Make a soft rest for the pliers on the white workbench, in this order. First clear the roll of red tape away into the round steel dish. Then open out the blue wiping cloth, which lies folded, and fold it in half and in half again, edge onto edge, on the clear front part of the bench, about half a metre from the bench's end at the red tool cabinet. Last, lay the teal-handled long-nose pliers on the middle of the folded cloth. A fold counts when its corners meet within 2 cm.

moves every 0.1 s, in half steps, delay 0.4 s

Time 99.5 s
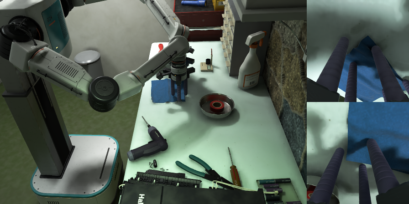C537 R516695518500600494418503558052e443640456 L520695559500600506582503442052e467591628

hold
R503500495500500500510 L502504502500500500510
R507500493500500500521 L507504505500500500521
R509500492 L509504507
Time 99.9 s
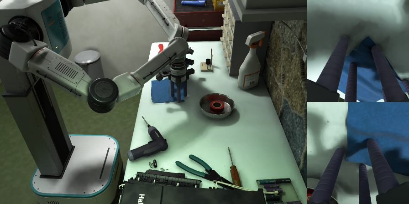C537 R516696518500600495418503558052e443641457 L520696559501600505582502442052e467592629

R509500492500500498531 L509504507502500500528
R507500495 L507504505
R507502493498500500510 L507504505500500500511
R509502492 L509504507
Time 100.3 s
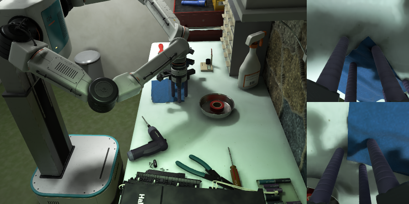C537 R517696517500600495418503558060e443640457 L521696559501600505582502442066e467592629

R507502495 L507504507
R503500495500500498500 L505502505
R502500498
hold
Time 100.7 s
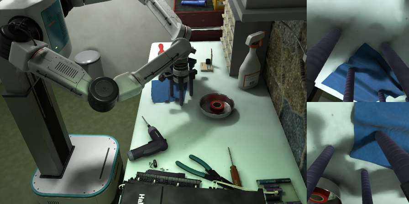C537 R519696516499600494418503558094e444639458 L523696560500600505582503442095e467593628

hold
R498482498
R491464497500498500483 L500500500
R473464494500496500500 L498482500502506498500
